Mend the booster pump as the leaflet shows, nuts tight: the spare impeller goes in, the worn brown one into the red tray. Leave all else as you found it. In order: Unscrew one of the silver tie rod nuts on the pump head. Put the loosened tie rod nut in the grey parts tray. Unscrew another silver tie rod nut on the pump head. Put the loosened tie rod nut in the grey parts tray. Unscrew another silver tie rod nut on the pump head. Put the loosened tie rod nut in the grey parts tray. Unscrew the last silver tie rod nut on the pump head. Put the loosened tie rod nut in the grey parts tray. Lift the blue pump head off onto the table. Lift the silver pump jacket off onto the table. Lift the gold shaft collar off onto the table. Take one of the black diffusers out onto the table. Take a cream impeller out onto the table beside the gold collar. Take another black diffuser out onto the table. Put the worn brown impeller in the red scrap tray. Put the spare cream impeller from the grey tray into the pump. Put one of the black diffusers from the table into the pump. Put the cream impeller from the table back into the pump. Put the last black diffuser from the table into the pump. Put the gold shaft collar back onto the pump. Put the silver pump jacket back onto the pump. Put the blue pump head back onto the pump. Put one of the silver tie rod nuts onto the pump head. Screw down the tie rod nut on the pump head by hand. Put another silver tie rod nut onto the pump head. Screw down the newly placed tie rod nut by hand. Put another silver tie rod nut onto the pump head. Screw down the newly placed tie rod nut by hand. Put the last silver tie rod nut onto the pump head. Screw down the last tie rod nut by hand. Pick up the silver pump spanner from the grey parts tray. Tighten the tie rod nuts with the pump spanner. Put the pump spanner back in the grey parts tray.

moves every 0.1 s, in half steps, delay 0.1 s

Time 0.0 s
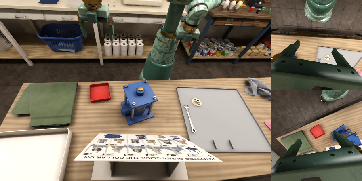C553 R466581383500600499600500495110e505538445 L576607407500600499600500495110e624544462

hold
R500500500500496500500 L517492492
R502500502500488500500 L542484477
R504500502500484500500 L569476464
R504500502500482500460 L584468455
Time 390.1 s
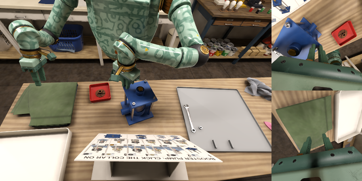C553 R399620342494593465513466407038e383609420 L501615342500600499435501576012e570576356

L500502502500612502500
L500502500500610502500
L500502500500586500500
L500502500500542500500
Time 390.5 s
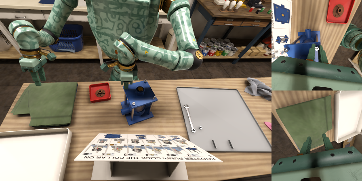C553 R399620342494593465513466407038e384608420 L501615342500600499509501600012e568582358

hold
hold
L500502500500500500514
L500502500500500500509
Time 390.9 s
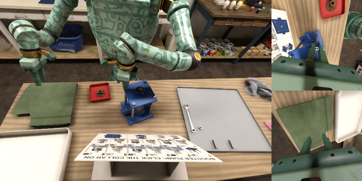C553 R400620342494593465513466407038e384608420 L501615342500600499519501598015e568583358

L500500500500492500500
L500498502500454500500e504490496
L500498502500414500500
L500500502500394500500
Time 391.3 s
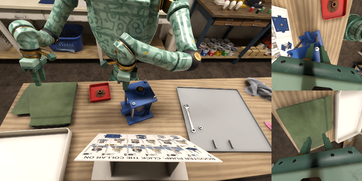C553 R399620342494593465513466407038e383608420 L501616342500600499498501600021e569581358

L500498500500388500500e511468491
L500498500500388500500
L500498500500390500500
L502498500500390500500
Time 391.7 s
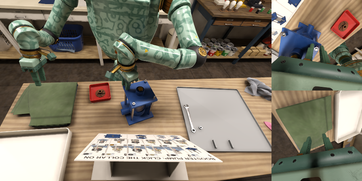C553 R399620342494593465513466407038e384608420 L501616342500600500426500568021e571574355

L500498502500390500500e505474493
L500498502500390500500
L500500502500390500500
L502498500500390498500
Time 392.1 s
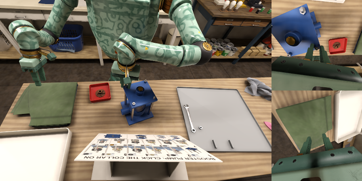C553 R399620342494593465513466407038e384608420 L501615342500600500400500494021e572567354

L500498502500390498500
L500498502500390500500e499474494
L500500502500390500500
L500498500500392500500
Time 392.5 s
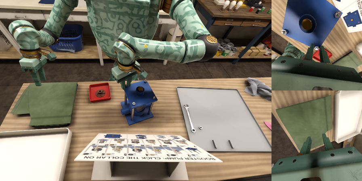C553 R399620342494593465513466407038e384609420 L501616342500600500436500424021e573561353

L500498500500392500500
L500498502500390500500
L500498502500388500500e500476498
L500498502500390500500
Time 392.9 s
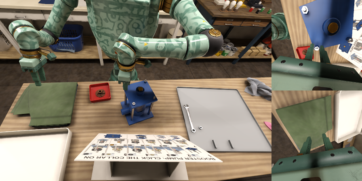C553 R399620342494593465513466407038e384608420 L501615342500600500510500401021e573555352

L500500502500390500500
L500500500500390500500
L500498500500390500500
L500498502500390500500
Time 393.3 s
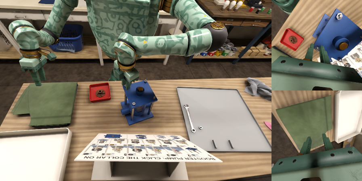C553 R399620342494593465513466407038e384608420 L501616342500600500579500438021e572549351

L500498502500390500500
L500498500500390500500e498474500
L500498500500398500500
L500500502500434500500
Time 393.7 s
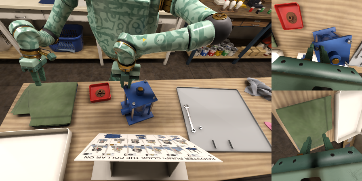C553 R399620342494593465513466407038e384608420 L501615343500600500599500514021e570543351

hold
hold
L500498500500500500479
hold
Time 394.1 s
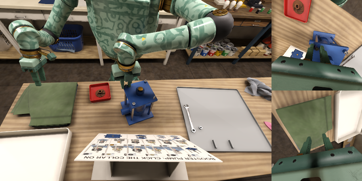C553 R399620342494593465513466407038e384608420 L501615343500600500595500533021e570542351

hold
hold
L500498500500508500500
L500498500500546500500
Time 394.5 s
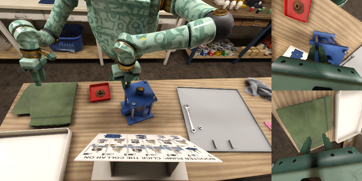C553 R400620342494593465513466407038e384608420 L501615343500600500595500532012e570542351

L500500500500586500500
L500500500500606500500
L500500500500610502500
L500500500500610502500e506536501
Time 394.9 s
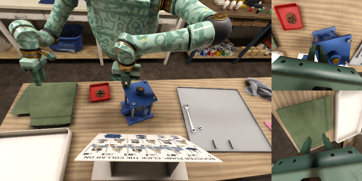C553 R400620342494593465513466407038e384608420 L501615343500600500596500472012e572547351

L498500500500610500500
L498500500500610500500
L498500500500610500500
L498500500500610500500
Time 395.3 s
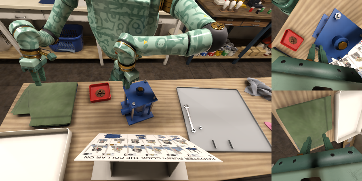C553 R400620342494593465513466407038e383608420 L501615342500600500546499411012e572553352

L498500502500610502500
L498500502502610502500e500536504
L498500502502610500500
L496500502500610500500
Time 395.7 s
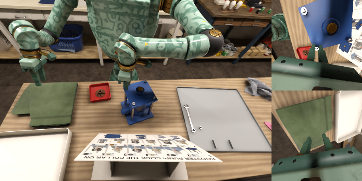C553 R399620342494593465513466407038e383609420 L501615342500600500469500405012e573560352

L496500502500610502500
L498500502502610502500
L498500502502612502500e495534507
L498500504500612502500
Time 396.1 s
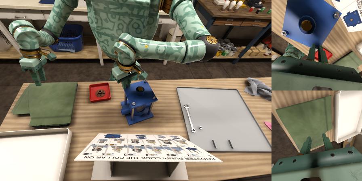C553 R399620342494593465513466407038e383608420 L501616342500600500410500457012e572566353

L498500504500610502500
L498500504500610500500
L498500504502610500500e493536509
L498500504502610502500
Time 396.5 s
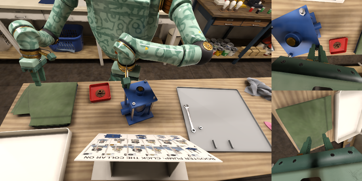C553 R399620342494593465513466407038e384608420 L501616342500600499406501535012e571572355

L500500504502610502500
L500500502500610502500
L500502502500610502500e489536511
L500502502500610500500
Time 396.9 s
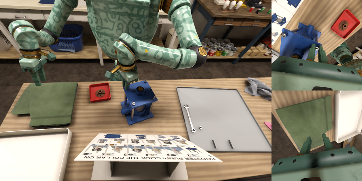C553 R399620342494593465513466407038e384608420 L501616342500600500461500592012e570579357

L500502502500602500500
L500502502500566500500
hold
L500500500500504500500
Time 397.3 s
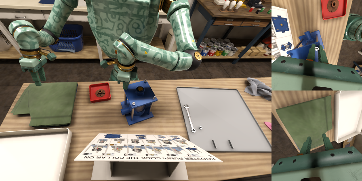C553 R399620342494593465513466407038e383608420 L501616342500600499519501598012e568582358

hold
L500500500500500500514
L500500500500500500509
L500500502500492500500
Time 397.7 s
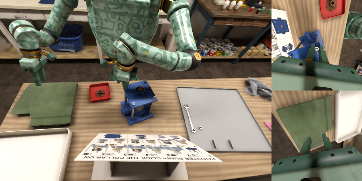C553 R399620342494593465513466407038e383608420 L501616342500600499519501598021e568582358

L502500502500454500500e504494500
L502500502500414500500
L500498500500394500500
L500498500500390500500
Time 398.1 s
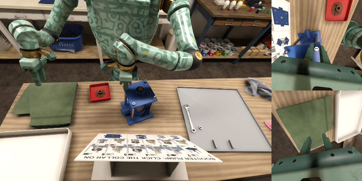C553 R399620342494593465513466407038e384608420 L501616342500600500478500597021e570579357

L500498500500390500500e509472491
L500498502500392500500
L500498502500392500500
L500498502500390500500
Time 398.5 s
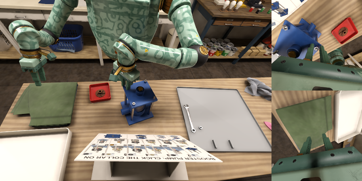C553 R399620342494593465513466407038e384608420 L501616342500600500415500552021e571572355

L500500500500390500500e505472493
L500500500500390500500
L500498500500390498500
L500498502500390498500e501472494
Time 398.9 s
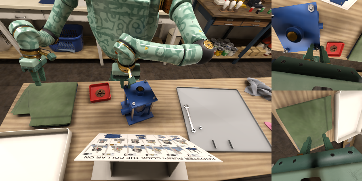C553 R399620342494593465513466407038e384608420 L501616342500600500403500474021e572565353

L500498502500390500500
L500498502500390500500
L500498500500390500500
L500498500500390500500
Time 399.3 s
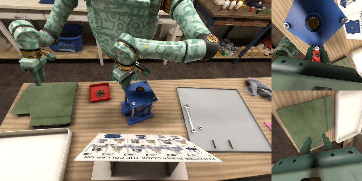C553 R400620342494593465513466407038e384608420 L501616342500600500452500412021e573559352

L502498500500390500500e502476498
L502498502500390498500
L500500502500392498500
L498498502500390500500
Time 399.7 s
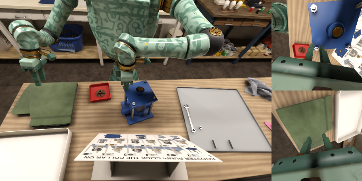C553 R400620342494593465513466407038e384608420 L501616342500600500530499405021e572553352

L500498502500390500500
L502498502500390500500
L500500500500390500500e496478498
L500498500500390500500
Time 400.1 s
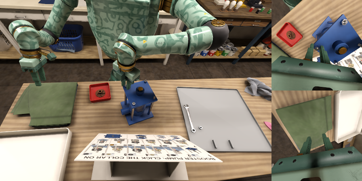C553 R400620342494593465513466407038e384608420 L501616343500600500589500455021e571547351

L500498500500390500500
L500498502500398500500
L500500502500434500500
hold
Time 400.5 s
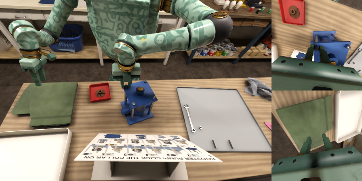C553 R399620342494593465513466407038e383608420 L501616343500600500596500528021e570542351

L500498500500496500500
L500498500500500500479
hold
hold
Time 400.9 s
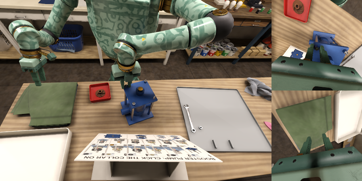C553 R399620342494593465513466407038e383608420 L501616343500600500594500533013e570542351

hold
L500500502500508500500
L500500502500546500500
L500500502500586500500
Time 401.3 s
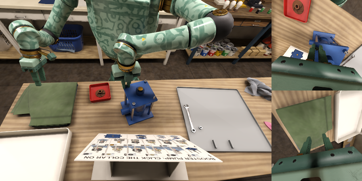C553 R399620342494593465513466407038e384608420 L501616343500600500596500527012e570543351

L500500502500606502500
L500500502500608502500
L500500502500610502500e504536502
L498500502500610500500
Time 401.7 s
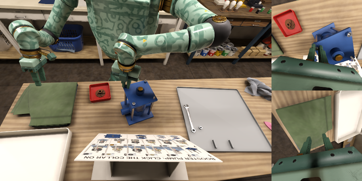C553 R400620342494593465513466407038e384608420 L501616342500600500589500454012e572549351

L498500502500610500500
L498500502500610502500
L498500502502610502500
L498500502502610500500
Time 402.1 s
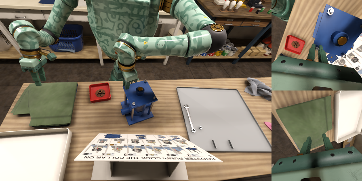C553 R400620342494593465513466407038e384608420 L501616342500600499528499404012e573555352

L498500502500610500500e500536504
L498500502500610502500
L498500502500610502500
L498500502500610500500
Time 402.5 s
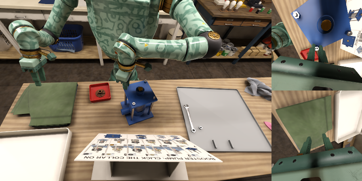C553 R399620342494593465513466407038e384608420 L501616342500600499450500413012e573561353

L498500502502610500500
L498502502502610500500
L498502502502610502500e497536508
L498502504500610502500
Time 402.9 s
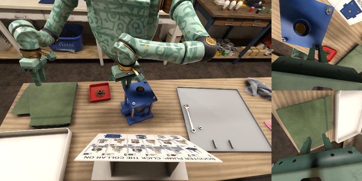C553 R400620342494593465513466407038e384608420 L501616342500600499403500476012e572567354

L498502504500610502500
L498502504500610500500
L498502502502610500500e493536509
L500502502502610500500
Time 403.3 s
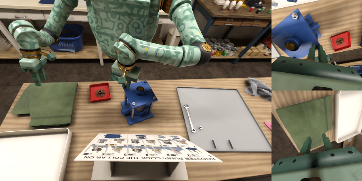C553 R399620342494593465513466407038e384608420 L501616342500600499415501553012e571573355

L500502502502610502500
L500502502500612502500
L500502502500610502500e489538513
L500502502500602500500
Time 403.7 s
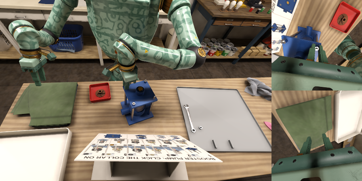C553 R399620342494593465513466407038e384608420 L501616342500600499480501598012e569580357

L500502502500566500500
L500502502500526500500
hold
hold
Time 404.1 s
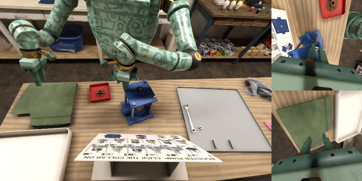C553 R399620342494593465513466407038e384608420 L501616342500600499520501598012e568582358

L500502502502498500514
L500502502502498500509
hold
hold
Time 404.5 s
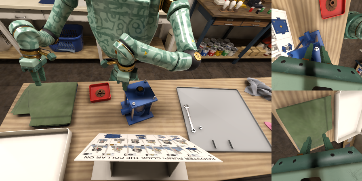C553 R399620342494593465513466407038e384608420 L501616342500600500519500598021e568582358

L500498500500492500500
L500498500498456500500
L500500500498414500500e509482493
L502498500500394500500
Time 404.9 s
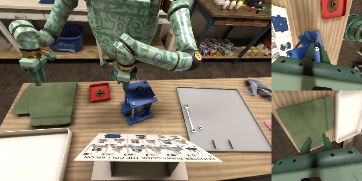C553 R399620342494593465513466407038e384608420 L501616342500600500498500600021e569580357

L500498502500390500500
L500498500500390500500
L500500502500390500500e507474493
L500498502500390500500
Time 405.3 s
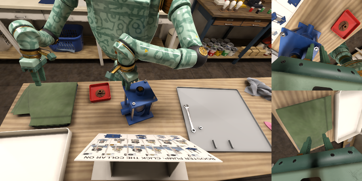C553 R399620342494593465513466407038e383608420 L501616342500600500426500568021e571574355

L500498502500390500500
L500498500500390500500
L500498500500390498500e503474494
L502498500500390498500
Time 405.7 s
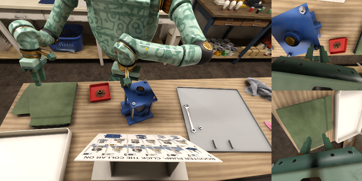C553 R399620342494593465513466407038e384608420 L501616342500600500400500494021e572567354

L500500502500390500500
L500498502500390500500
L500498502500390500500
L500498500500390500500
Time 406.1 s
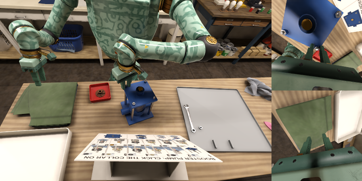C553 R400620342494593465513466407038e384608420 L501616342500600500435500424021e573561353

L500498500500390500500e498474496
L500498500500392498500
L500500502500390500500
L500500502500390500500
